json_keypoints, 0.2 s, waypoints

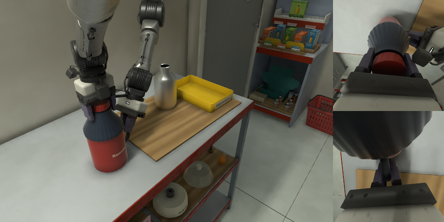R 318 76 88, 48 29 -83, 53 -85 0, 14. L 392 123 209, 0 0 -100, -94 -35 0, 65. Base. Camera 443 735 576, -33 -77 -54, -91 41 -2
{"right": {"points": [260.3, 41.0, 187.0, 308.6, 90.7, 87.6, 326.5, 61.9, 87.6]}, "left": {"points": [392.2, 122.7, 329.1, 352.7, 108.0, 209.1, 431.9, 137.5, 209.2]}, "base": [0.0, 0.0, 0.000]}

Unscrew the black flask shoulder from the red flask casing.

{"right": {"points": [260.4, 41.1, 187.0, 312.3, 84.9, 87.6, 322.9, 67.8, 87.6]}, "left": {"points": [392.6, 123.6, 331.1, 359.6, 109.5, 211.1, 425.8, 137.8, 211.2]}}
